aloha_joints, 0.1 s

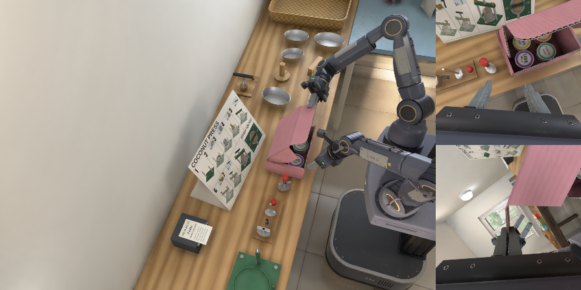R joints 31 33 23 105 60 70 -13, 462 -91 234, 9 99 -5, -49 0 -87, 2. L joints -44 -2 -22 128 -38 37 19, 390 141 195, 47 -12 -87, -41 -91 -10, 60. Torso joints 464. Base. Camera 355 976 1464, 27 -51 -81, -94 -34 -10
[-0.776, -0.032, -0.378, 2.236, -0.661, 0.641, 0.339, 0.55, 0.544, 0.569, 0.396, 1.830, 1.049, 1.223, -0.234, 0.02, 0.464, 0.000, 0.000, 0.000]

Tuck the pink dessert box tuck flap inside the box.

[-0.790, -0.008, -0.375, 2.120, -0.502, 0.772, 0.044, 0.55, 0.576, 0.593, 0.419, 1.851, 1.053, 1.209, -0.445, 0.00, 0.464, 0.000, 0.000, 0.000]
